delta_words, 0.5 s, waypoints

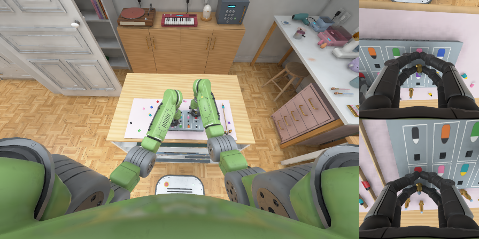R 111 730 449, 0 100 1, -100 0 6, 0, tips 18 -5 146, 18 8 146, -18 12 147, -18 -12 147. L -45 729 382, -5 100 1, -100 -5 2, 0, tips 18 7 146, 18 -6 146, -18 -11 147, -18 13 147. Base. Camera 781, 0 88 48, 100 0 0

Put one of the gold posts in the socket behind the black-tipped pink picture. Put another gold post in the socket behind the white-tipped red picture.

R left 1 down 5 open 6t500492500i500506500m500502499r500498499 L right 1 down 5 open 6t500507500i500493500m500498499r500501499 B500500500
